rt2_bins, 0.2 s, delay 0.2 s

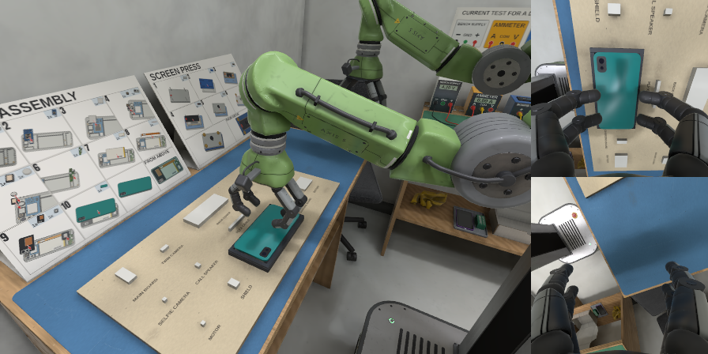R 418 -200 982, 0 2 -100, 93 -37 0, 126, tips 18 -74 147, 18 74 147, -18 74 147, -18 -74 147. L 470 249 888, 2 1 -100, 100 0 2, 47, tips 18 31 131, 18 -32 131, -18 -31 131, -18 32 131. Base. Camera 265 616 1239, 42 -74 -53, -87 -49 0

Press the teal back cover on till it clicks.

0 128 128 128 128 128 128 0 128 128 128 128 128 128 128 128 128 128 128 128 142 160 146 136 109 128 107 128 131 131 128 126 130 128 126 130 128 130 130 128 128 128
